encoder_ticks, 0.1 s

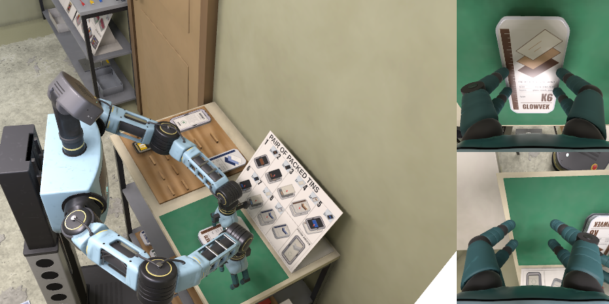R joints 108 53 -124 97 -81 70 110, 494 -284 95, 0 0 -100, -32 95 0, 52, tips 19 -34 131, 19 34 131, -19 34 131, -19 -34 131. L joints 72 -10 -84 48 -110 85 -15, 511 -78 36, 0 0 -100, 31 -95 0, 71, tips 19 43 131, 19 -44 131, -19 -44 131, -19 43 131. Torso joints 710. Base. Camera 247 -1001 1474, 18 66 -73, 98 -19 7
3276,2653,641,3147,1126,2843,3301,52,19,-34,131,19,34,131,-19,34,131,-19,-34,131,2862,1938,1097,2592,795,3012,1882,71,19,43,131,19,-44,131,-19,-44,131,-19,43,131,710,0,0,2048

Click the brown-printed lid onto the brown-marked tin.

3276,2653,641,3147,1126,2843,3301,52,19,-34,131,19,34,131,-19,34,131,-19,-34,131,2861,1939,1096,2594,794,3010,1884,57,19,20,128,19,-10,125,-19,-10,125,-19,11,126,710,0,0,2048
